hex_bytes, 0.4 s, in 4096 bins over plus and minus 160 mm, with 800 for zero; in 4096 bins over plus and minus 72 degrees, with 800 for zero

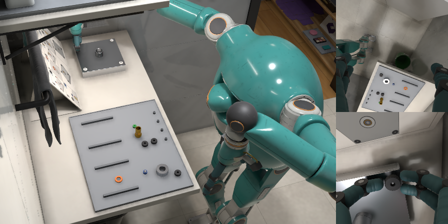R -303 1314 1567, 0 100 1, -17 -1 99, 24, tips 0 -21 129, 12 20 131, -12 20 131. L 222 1030 727, 1 100 0, -76 1 -65, 126, tips 0 75 145, 12 -74 147, -12 -74 147. Base. Camera 1350, 5 74 68, 100 -6 0

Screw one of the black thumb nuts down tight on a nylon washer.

7F080A8028077FD25BD0D800800800800800800800800800800800800800800800000800800800800800800800800800800800800
